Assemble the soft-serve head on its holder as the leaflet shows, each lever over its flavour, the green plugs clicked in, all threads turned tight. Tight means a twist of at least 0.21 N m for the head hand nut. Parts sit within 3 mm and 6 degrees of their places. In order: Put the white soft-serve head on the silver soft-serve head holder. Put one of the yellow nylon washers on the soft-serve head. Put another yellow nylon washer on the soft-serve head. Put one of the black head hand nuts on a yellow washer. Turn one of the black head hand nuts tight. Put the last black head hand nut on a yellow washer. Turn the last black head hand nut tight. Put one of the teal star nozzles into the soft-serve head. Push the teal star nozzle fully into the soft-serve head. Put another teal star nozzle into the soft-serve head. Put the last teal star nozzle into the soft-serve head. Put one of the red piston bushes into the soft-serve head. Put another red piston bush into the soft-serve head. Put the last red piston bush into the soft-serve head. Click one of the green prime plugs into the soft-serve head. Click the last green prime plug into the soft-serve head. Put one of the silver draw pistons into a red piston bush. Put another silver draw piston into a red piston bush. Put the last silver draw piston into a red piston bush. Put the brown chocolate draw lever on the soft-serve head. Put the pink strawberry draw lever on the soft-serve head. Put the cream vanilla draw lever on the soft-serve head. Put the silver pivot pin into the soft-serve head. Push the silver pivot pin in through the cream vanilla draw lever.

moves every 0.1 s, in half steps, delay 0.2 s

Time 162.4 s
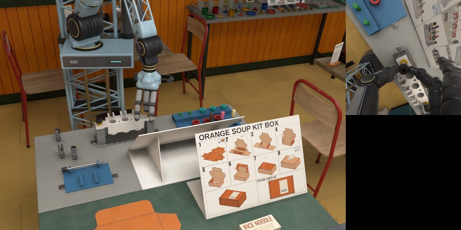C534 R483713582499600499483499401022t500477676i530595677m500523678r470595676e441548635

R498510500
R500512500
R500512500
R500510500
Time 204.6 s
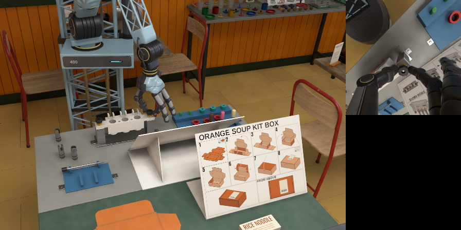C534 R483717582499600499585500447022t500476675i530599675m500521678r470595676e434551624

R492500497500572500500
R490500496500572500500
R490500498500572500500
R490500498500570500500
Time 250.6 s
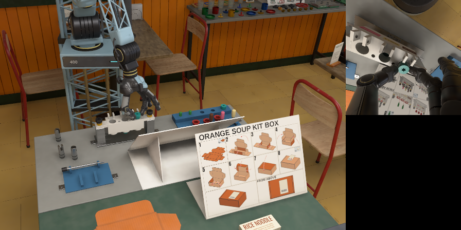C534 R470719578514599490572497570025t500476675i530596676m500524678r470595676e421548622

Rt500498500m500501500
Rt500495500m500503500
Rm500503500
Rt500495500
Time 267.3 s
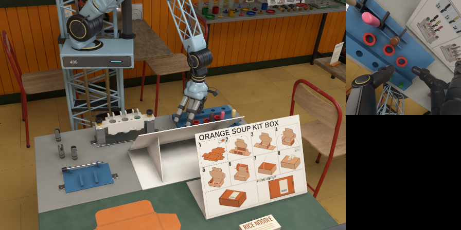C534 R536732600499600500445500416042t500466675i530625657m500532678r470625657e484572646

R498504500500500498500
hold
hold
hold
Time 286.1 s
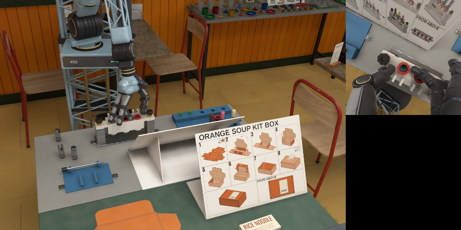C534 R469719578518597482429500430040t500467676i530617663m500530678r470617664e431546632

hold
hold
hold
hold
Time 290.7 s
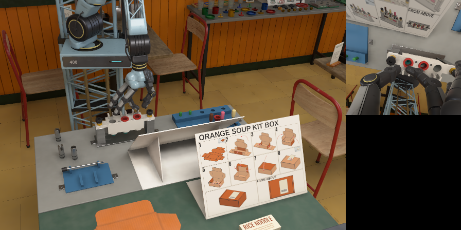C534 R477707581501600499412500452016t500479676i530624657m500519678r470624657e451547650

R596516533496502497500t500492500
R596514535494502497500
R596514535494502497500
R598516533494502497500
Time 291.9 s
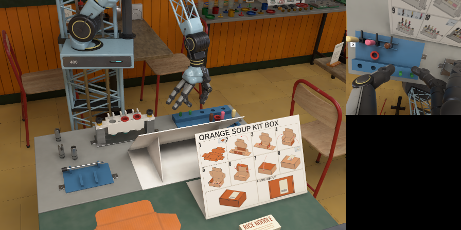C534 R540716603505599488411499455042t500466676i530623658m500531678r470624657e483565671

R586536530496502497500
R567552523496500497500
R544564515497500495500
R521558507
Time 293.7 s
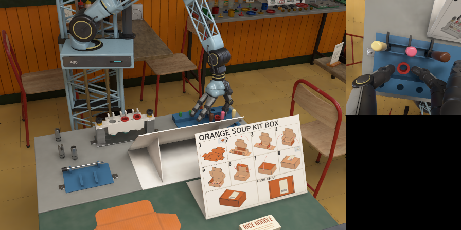C534 R564740612508598484410500456042t500466676i530623658m500531678r470624657e501585675

hold
hold
Rt500501500m500499500
Rt500504500m500496500
hold
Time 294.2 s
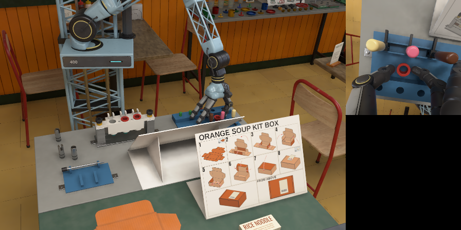C534 R564742612508598484410500456041t500466676i530623658m500531678r470624657e501586674

R500504500t500504500
Rt500504500m500496500
Rt500504500
Rt500504500m500496500
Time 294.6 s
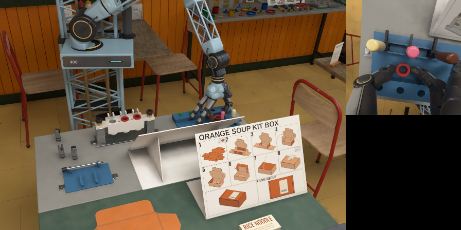C534 R564742612508598484410500456034t500470676i530623658m500527678r470624657e501586674

Rt500501500i500501499m500498500
Rt500504499i500499501m500494498r500496503
Rt500507498i500495505m500489497r500493506
R498500500i500491507r500492506
R496482499t500508498i500491507r500492506
R492458499i500492506m500490497r500492506
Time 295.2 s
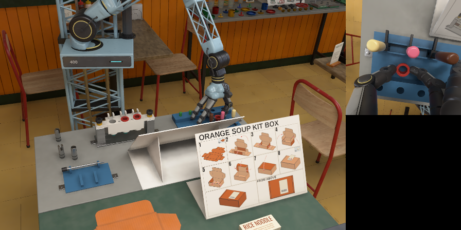C534 R564742612508598484410500456031t500471676i530618663m500525677r470618662e501586674

R471436491504504501500t500506499i500492505m500493499r500492505
R445428479508508503500t500503499i500494504m500496499r500492505
R426432470510510504500i500497502m500495499r500493505
R417440471510510504500t500504499i500497502m500493498r500495503
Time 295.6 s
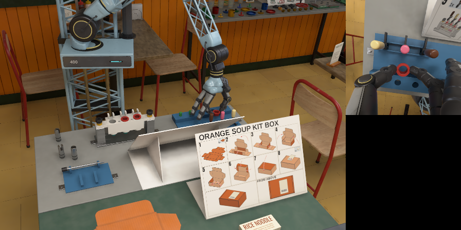C534 R558730610507599486409501458031t500471676i530608670m500526678r470608668e494577674

R415444471510512504500t500505499m500492498r500494504
R412446468509512505500t500506498i500497502m500491497r500493503
R410452468509512505500t500507498i500496502m500490496r500493503
R408458468507512505500m500488496r500494503
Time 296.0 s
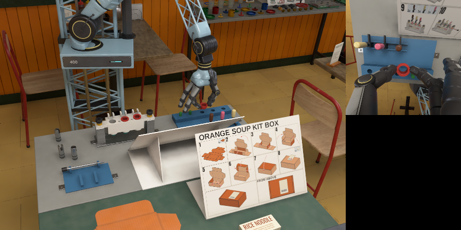C534 R540718603504600492406501466031t500471676i530605672m500526678r470601673e482565668

R404466465503514505500t500507498i500497501
R402472465503514505500i500496502m500489497
R402478467502514502500i500496502r500498501
R400484464500514502500i500495502
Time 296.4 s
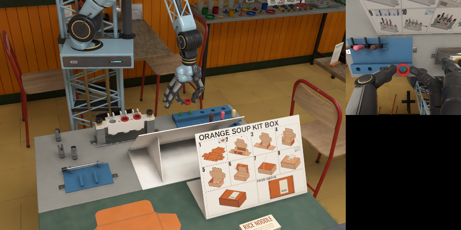C534 R520710596501600496403500476031t500471675i530601674m500525677r470596676e472557664

R400490466497514504500
R400494466497514504500t500505499i500497501m500493498
R400498466496514501500m500491498
R398500466494514501500m500492498
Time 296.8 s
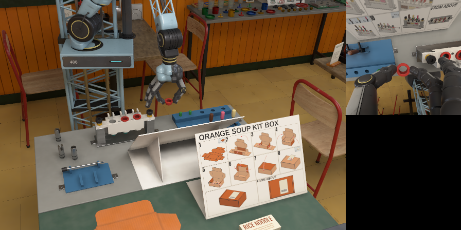C534 R499707589500600494401499486031t500471675i530596676m500525678r470595676e463551661

R400502466494514501500t500504499i500502499m500494498r500503499
R402504467494514501500t500505499m500493498
R400506466494514501500t500504499m500494498
R400506466494514501500i500504498m500495498r500504498
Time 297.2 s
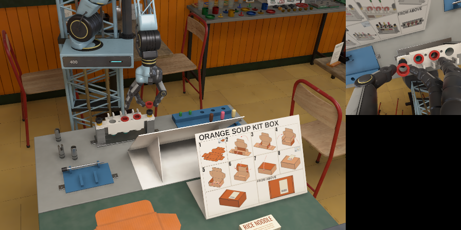C534 R477708581500600490400499496031t500471676i530596675m500525678r470597675e455548656

R402506467492514501500i500506497r500505497
R402508467492512501500i500507497r500506497
R406516467494512501500t500503499i500505497r500505497
R417526471494512501500m500495499e490508458
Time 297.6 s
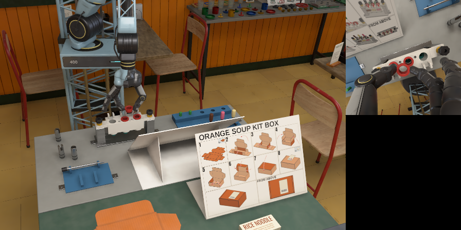C534 R455709573499599485400500506032t500471676i530602673m500526677r470602673e447546650

R448534482t500504499m500494499e504514460
R479532493t500505499i500499501m500493499r500499501e507514467
R496524499500502500500i500496503m500491498r500495502e507510479
R500512500t500503500i500497502m500495499r500496502e504506490
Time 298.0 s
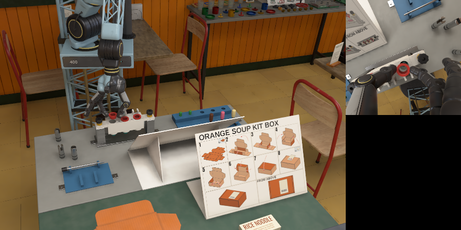C534 R444716569498599483401500511031t500471676i530604671m500526678r470605671e446548640

Rt500503499i500501500r500500499e502502498
Ri500503498r500504498
Ri500504498r500505498
hold
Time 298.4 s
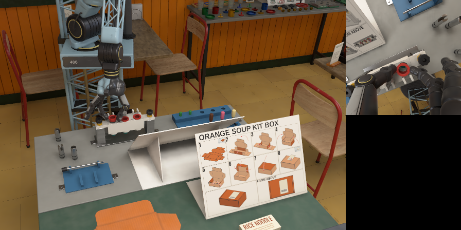C534 R444717569498599483401500512032t500471676i530604672m500526678r470603672e446549639

hold
Ri500501499r500501499
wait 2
R500502500
R498502500
R498504500
R498508502
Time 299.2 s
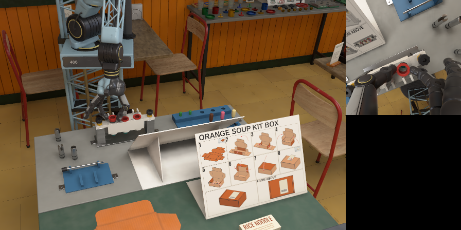C534 R444717569498599483401500512032t500471676i530607670m500526678r470607670e446549639

R500512502
R500512500
R500500500t500504499m500494499
Ri500499501r500498501
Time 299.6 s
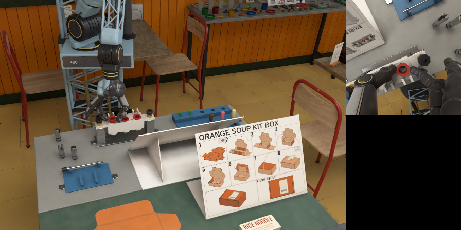C534 R443719569498599483401500512031t500471676i530607670m500526677r470607670e447549638

R500500500i500498501r500497502
Ri500497502
Rr500498501
hold
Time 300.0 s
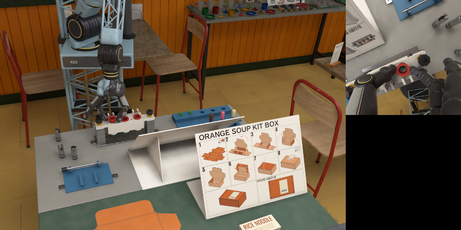C534 R443719569498599483401500512031t500471676i530605671m500525678r470605671e446549638

Rt500503500m500496499
Rt500501500i500501500m500499500r500501500
Rt500499500i500501499m500501500
hold
Rt500499500m500501500
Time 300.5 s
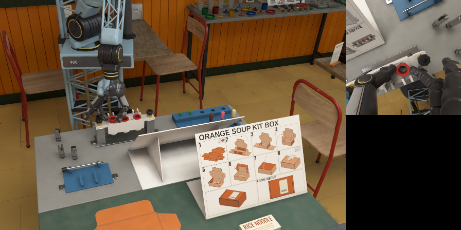C534 R443719569498599483401500512033t500470676i530604672m500526678r470605671e446549638

Rt500498500m500501500
Rt500496500m500503500
Rm500504500
Rt500495500
Rm500503500
hold
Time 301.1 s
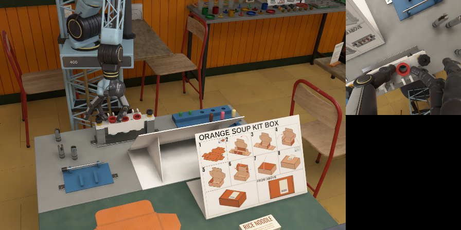C534 R443719569498599483401500512038t500467676i530605671m500529678r470605672e446549638

hold
Rt500501500i500520486r500520485
Rt500502500i500519487m500496500r500519486
Rt500506499i500509494m500491498r500510493
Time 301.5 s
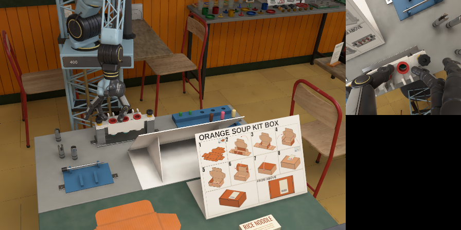C534 R443719569498599483401500512043t500465676i530609669m500531678r470609669e446549638

R500494500t500507499i500496503m500489498r500492505
R502474500t500500501i500498502m500502500r500499501
R509454505502496502500t500500501i500506495m500503502r500506495
R533444519504488503500t500503501m500500502e485474558
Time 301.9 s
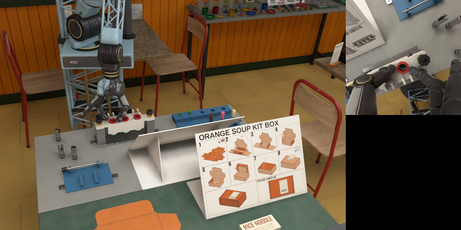C534 R443716569498599483401500512030t500470675i530618663m500523676r470615664e446548640

R558452531504480503500t500505500e474474553
R575474540505472505500t500505500m500495500r500502498e492486539
R588496546507468505500t500501500m500498500e516500527
R594506549508468503500t500504499i500499501m500494498r500499501e527506522
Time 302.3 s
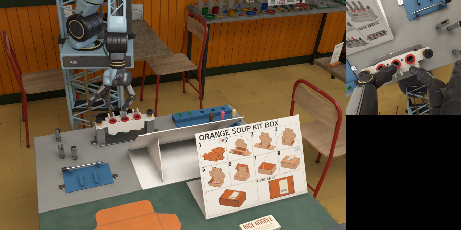C534 R454707575498599485400498498028t500473676i530625657m500524678r470624658e443544651

R591506551508468501500t500502500i500500499m500499500r500501500e525506520
R590504548506468501500i500499500m500497499e522506516
R590506548508468501500t500499500i500500499m500501501
R592506549508466501500t500501500m500499500
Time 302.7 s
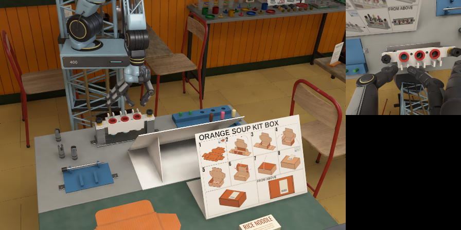C534 R474708586498599490404496474022t500475676i530622660m500521678r470625657e449545656

R589504550506466501500i500503497m500501500
R589504550506468499500i500503497m500501500
R589506550508468499500i500503497
R590506546508468499500i500506494
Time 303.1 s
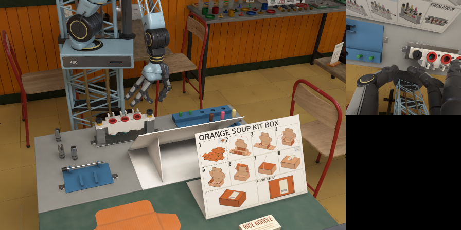C534 R494709597498600494413496451022t500476676i530618663m500521678r470624658e455547659

R588512546506468499500
R578530542506472499500
R565548536504476499500
R543566523504484499500
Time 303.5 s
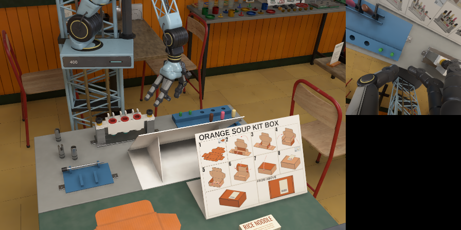C534 R512713608498600498427498432022t500476676i530619662m500521678r470624658e463552659

R522570514503492496500
R508558503
R500538500500500498500
R498520500
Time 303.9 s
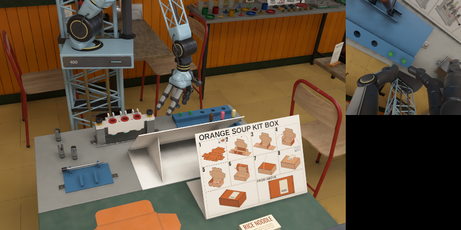C534 R519727611499600500433500426022t500476676i530619662m500521678r470624658e473560655

R498510500
hold
hold
hold
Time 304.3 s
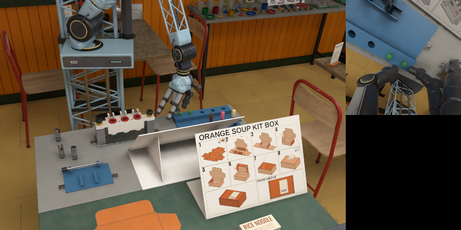C534 R519730611499600500432500426022t500476676i530619662m500521678r470624658e475562653

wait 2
R498516498
R498530498
R498534498
R500528498
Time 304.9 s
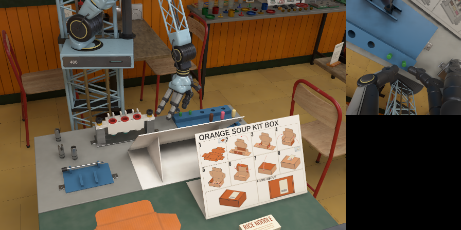C534 R518732611499600500432500426022t500476676i530619662m500521678r470624658e476563652

R500518500
hold
hold
Rt500501500m500499500
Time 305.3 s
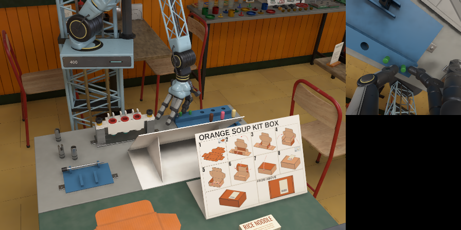C534 R519737611500600500432500426022t500476675i530619662m500521678r470624658e478566650

Rt500504500m500496500
hold
Rt500504500m500496500
Rt500504500m500496500
Rt500504500m500496500
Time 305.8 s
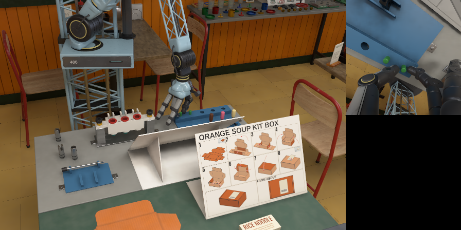C534 R519737611500600500432500426016t500479675i530619662m500518678r470624658e478566650

Rt500504500m500496500
Rt500499500m500499500
Rt500507497i500504497m500487495r500499501
Rt500515493i500501500m500475488r500496504
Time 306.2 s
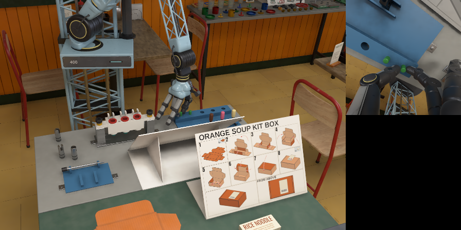C534 R519737611500600500432500426011t500481676i530619662m500516678r470624658e478566650

R498498500t500522490i500496503m500468483r500492507
R498478500i500492507r500491507
R498454500i500492506r500492506
R491428495500496500500i500495504m500469483r500492506
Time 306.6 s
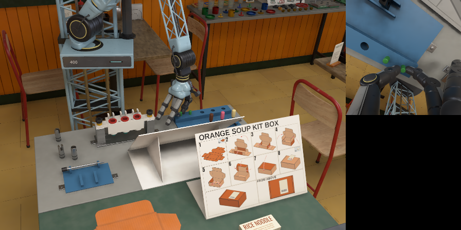C534 R518736611499600500432500426007t500483675i530616664m500514677r470618663e477565650

R482412487500490500500i500495503r500492505
R467408479500482500500
R454414471500474500500
R445424463500468500500i500503498r500495503
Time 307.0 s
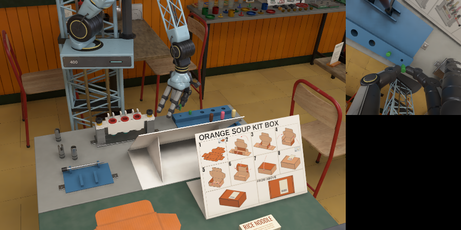C534 R516720609500600500436500423007t500483675i530607671m500514677r470608670e465554655

R441434461500466502500r500493504
R437452460500466502500
R440468458500466502500
R440484458500464500500
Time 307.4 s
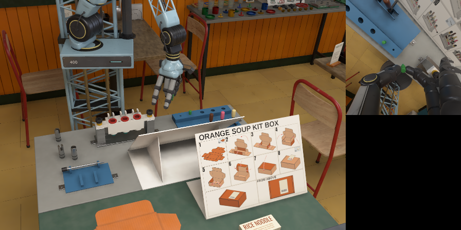C534 R504704601500600500456500410007t500483675i530603673m500514677r470601674e449546654

R439494460500464500500
R437502460498466502500
R438510458498466502500
R437516460498466502500
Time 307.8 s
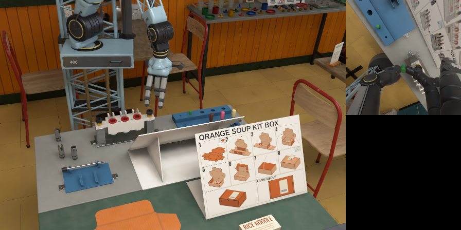C534 R491701592501600499482500402007t500483675i530604673m500514677r470599675e441543649

R438520458498466500500
R440520458498466500500
R437522460496466501500
R439522462496466501500
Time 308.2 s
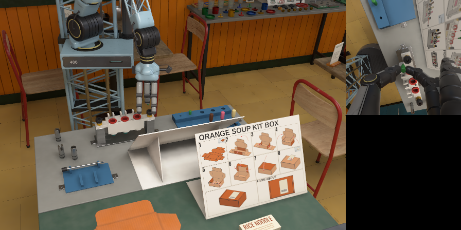C534 R478705583501600498508498400007t500483675i530604673m500514677r470599675e436544642

R443522463498468500500
R462526474498478500500
R480526487498490500500
R494518497
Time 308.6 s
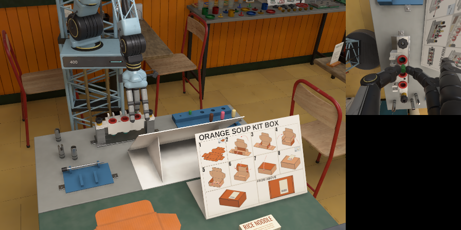C534 R465710575501600497532497405007t500483675i530604673m500514677r470599675e432545634

R498510500
R498504500500500500500
hold
R500500500
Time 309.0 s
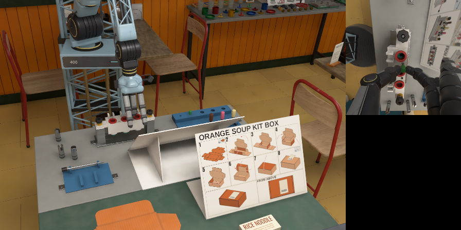C534 R464714574501600496534496406007t500483675i530604673m500514677r470599675e433547632

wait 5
R498502500
R496506499
R498510500
R500510500
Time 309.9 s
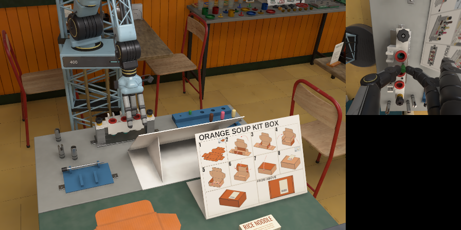C534 R463714574501600496534496406007t500483675i530604673m500514677r470599675e433547631

R500510500
R498512500
R498512500
R500512500
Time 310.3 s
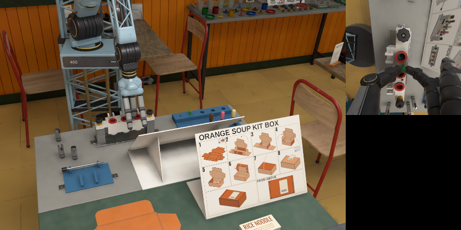C534 R463717574501600496534496406007t500483675i530604673m500514677r470599675e434548629

R500514500
hold
R500498500
hold
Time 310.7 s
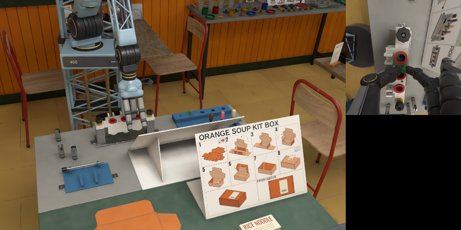C534 R463718574501600496534496406007t500484674i530604673m500514677r470599675e434549628

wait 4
R500504500
R500508500
R498514500
R498518500
